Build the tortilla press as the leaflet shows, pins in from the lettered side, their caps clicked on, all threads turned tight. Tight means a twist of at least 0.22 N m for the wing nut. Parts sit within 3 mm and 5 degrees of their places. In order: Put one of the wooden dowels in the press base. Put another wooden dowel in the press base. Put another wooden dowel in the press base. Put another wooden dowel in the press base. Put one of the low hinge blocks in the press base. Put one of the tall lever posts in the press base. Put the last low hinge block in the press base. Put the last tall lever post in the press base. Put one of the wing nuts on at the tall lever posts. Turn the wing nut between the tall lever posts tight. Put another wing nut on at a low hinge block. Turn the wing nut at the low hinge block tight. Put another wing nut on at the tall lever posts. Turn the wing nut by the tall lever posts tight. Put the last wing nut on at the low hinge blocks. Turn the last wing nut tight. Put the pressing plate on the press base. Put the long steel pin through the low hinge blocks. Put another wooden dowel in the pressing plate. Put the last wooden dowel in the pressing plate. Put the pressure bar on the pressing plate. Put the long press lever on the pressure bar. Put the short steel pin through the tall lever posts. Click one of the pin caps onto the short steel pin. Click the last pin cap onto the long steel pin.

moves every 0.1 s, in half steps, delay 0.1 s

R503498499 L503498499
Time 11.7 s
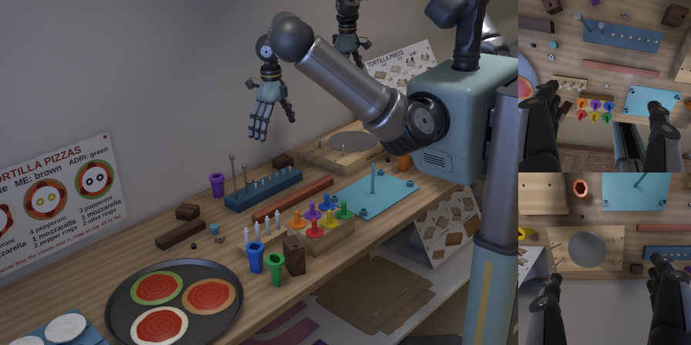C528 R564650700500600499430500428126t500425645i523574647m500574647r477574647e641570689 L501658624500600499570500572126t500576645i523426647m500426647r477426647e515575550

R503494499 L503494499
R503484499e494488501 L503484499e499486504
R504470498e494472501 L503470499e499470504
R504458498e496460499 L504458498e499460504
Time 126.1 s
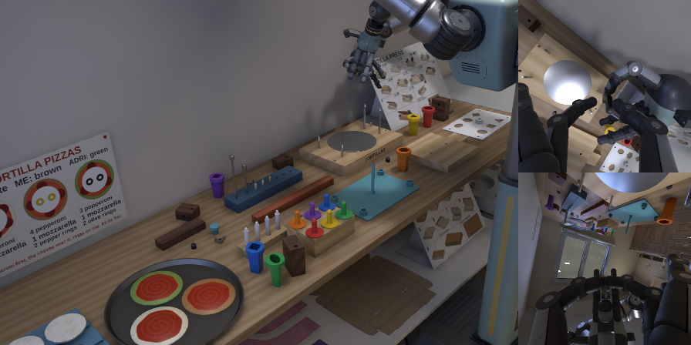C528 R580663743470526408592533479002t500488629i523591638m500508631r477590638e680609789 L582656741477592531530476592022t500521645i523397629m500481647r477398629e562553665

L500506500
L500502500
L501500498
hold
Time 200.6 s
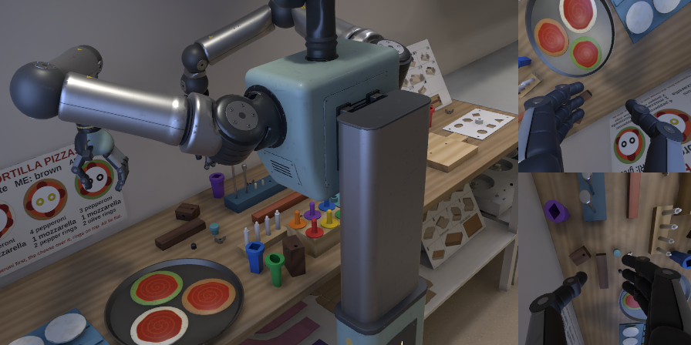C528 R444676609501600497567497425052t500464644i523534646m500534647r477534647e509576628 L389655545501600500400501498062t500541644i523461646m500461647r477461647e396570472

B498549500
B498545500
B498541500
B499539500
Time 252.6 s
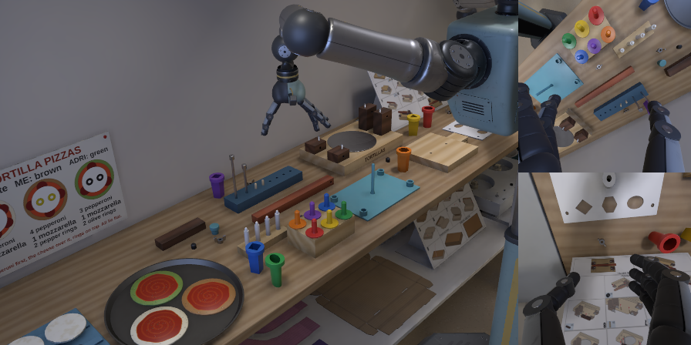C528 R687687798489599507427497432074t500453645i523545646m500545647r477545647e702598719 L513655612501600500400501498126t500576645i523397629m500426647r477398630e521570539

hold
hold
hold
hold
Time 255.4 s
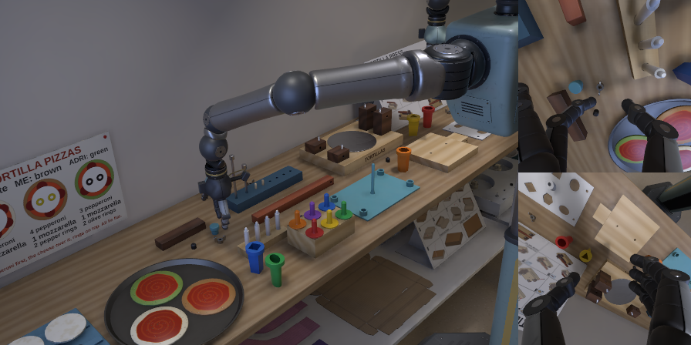C528 R644655727500600501485501401074t500453645i523545646m500545647r477545647e715569709 L456713583498600507543507410034t500532645i523397629m500481647r477398630e515605542

L471550485501476503500t500488500
L486534493t500494499i500502501m500510497r500501500
L496518495t500499500i500501500m500501500r500499499
L502508497t500498500i500499500m500498501r500499499
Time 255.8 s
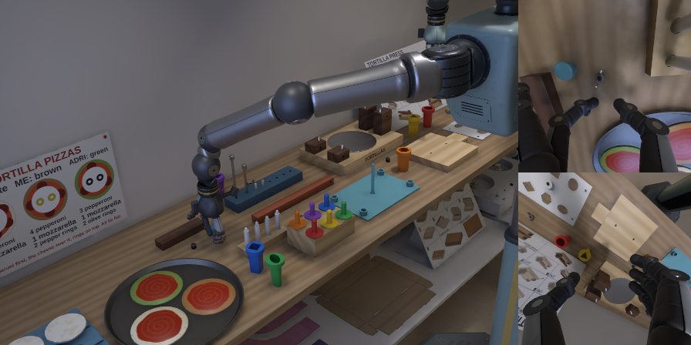C528 R644655727500600500485500401074t500453645i523545646m500545647r477545647e715569709 L451722581496600507553508415018t500522645i523399630m500487645r477400632e515612548

L504502498t500497500r500496496
L503500499r500497497
Lm500499500r500497497
hold
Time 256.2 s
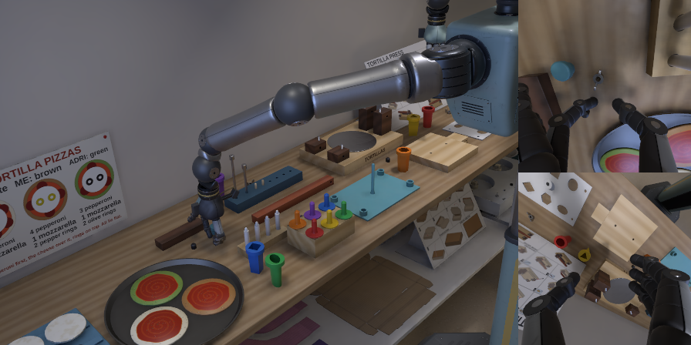C528 R644655727500600500485500401074t500453645i523545646m500545647r477545647e715569709 L451722581496600507552508415020t500520645i523397629m500482647r477400631e515612548

R503500499
hold
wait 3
R503500502
R505500503
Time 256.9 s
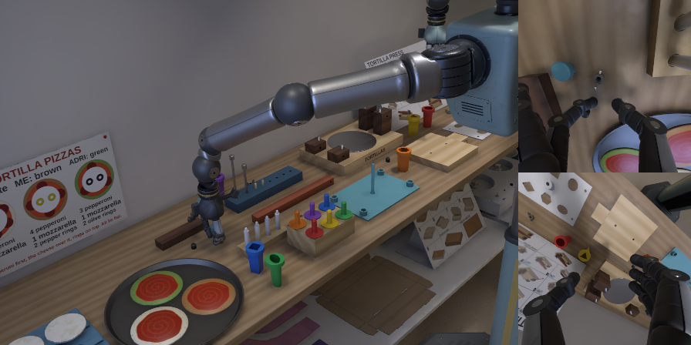C528 R644655727500600500485500401074t500453645i523545646m500545647r477545647e715569709 L451722581496600507552508415020t500520645i523397629m500482647r477400631e515612548

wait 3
Ri500501500m500501500r500501500
Rt500494502i500509500m500506501r500510500
Rt500485503i500532497m500516502r500531498
Rt500477501i500544491m500524500r500544490
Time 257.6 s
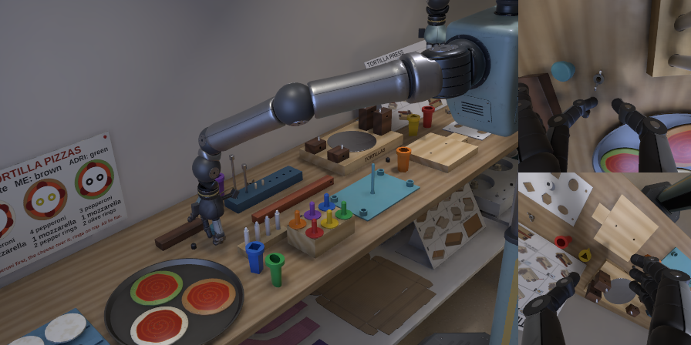C528 R644655727500600500485500401080t500450646i523551647m500548647r477551647e715570709 L451722581496600507552508415020t500520645i523397629m500482647r477400631e515612548

Rt500478499i500540487m500522498r500537488
Rt500486499i500527485m500514498r500524488
Rt500492499i500515489r500513492
Rt500495499r500507495
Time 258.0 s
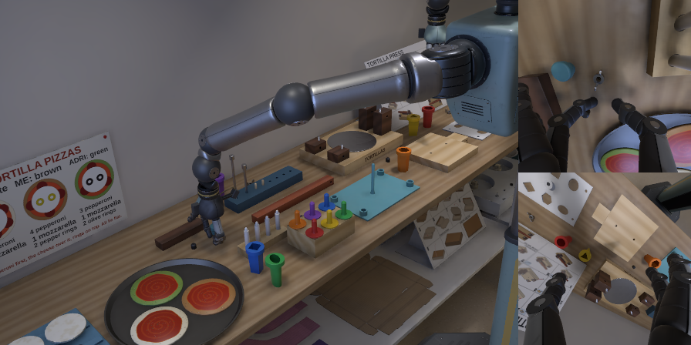C528 R644655727500600500485500401126t500427646i523599632m500574646r477595634e715570709 L451722581496600507552508415020t500520645i523397629m500482647r477400631e515612548

Rt500497499r500506496
Rr500505496 L503492499
L503474499
L504464498
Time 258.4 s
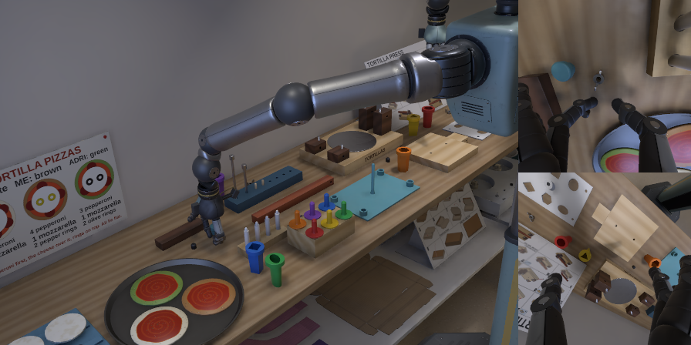C528 R644655727500600500485500401126t500425645i523602629m500574646r477602630e715570709 L451721581496600507552508415020t500520645i523397629m500482647r477400631e514611547

L504474498
hold
Rr500503498
hold
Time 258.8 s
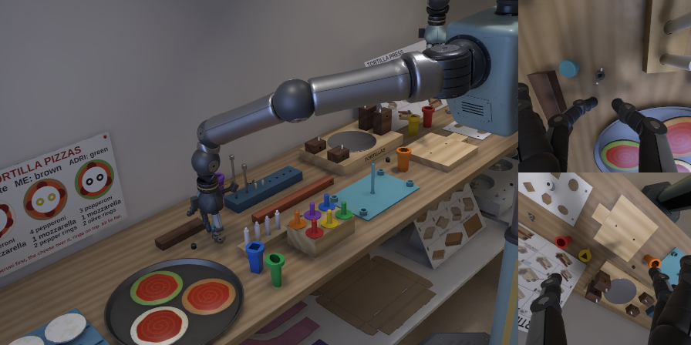C528 R644655727500600500485500401126t500425645i523602629m500574646r477599633e715570709 L452717581496600507552508415020t500520645i523397629m500482647r477400631e514609546

Rr500504496
Rr500502498
B502495500
B507482500
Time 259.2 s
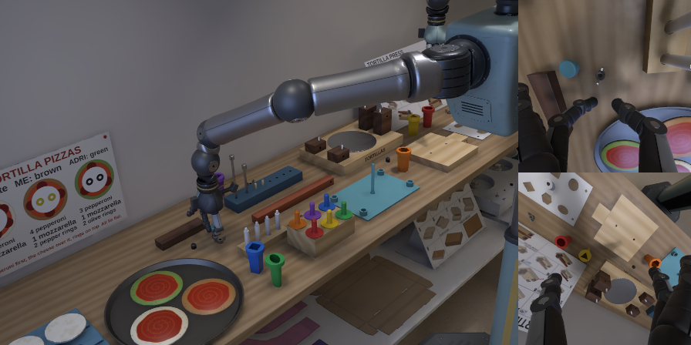C528 R644655727500600500485500401126t500425645i523602629m500574646r477602629e715570710 L451717581496600507552508415020t500520645i523397629m500482647r477400631e515609546

L505496503 B512468501
R508506513 B517456501
B519451501
B518452501
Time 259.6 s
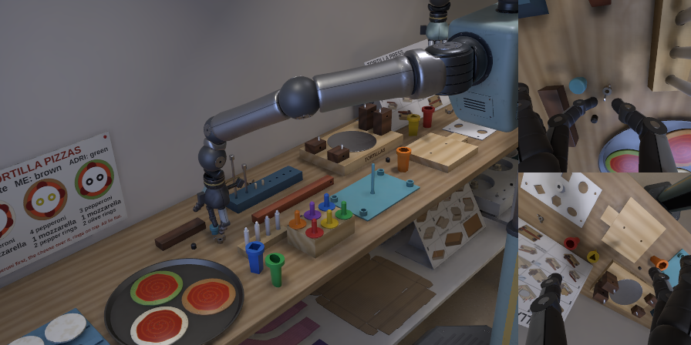C528 R651655741500600500485500401126t500425645i523602629m500574646r477602629e723570726 L459717594496600507552508415020t500520645i523397629m500482647r477400631e523609562

B515460501
B510473501
B505489501
hold
